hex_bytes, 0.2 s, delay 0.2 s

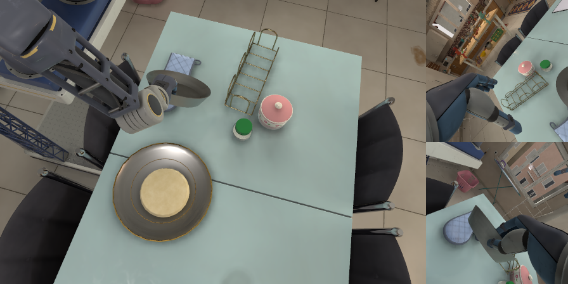R -105 625 372, 3 99 17, 24 -17 96, 0, tips 14 36 104, 18 47 106, 3 46 105, -10 47 102. L 6 413 582, 0 100 0, -97 0 25, 81, tips 13 10 103, 18 -89 104, 3 -89 105, -11 -90 102. Camera 807, 4 93 36, 100 -5 0

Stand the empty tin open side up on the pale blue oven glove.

81689797561A8826F1FFF8008008008008008008008008008008008007FF800800800800800000800800800800800800800800800800800800
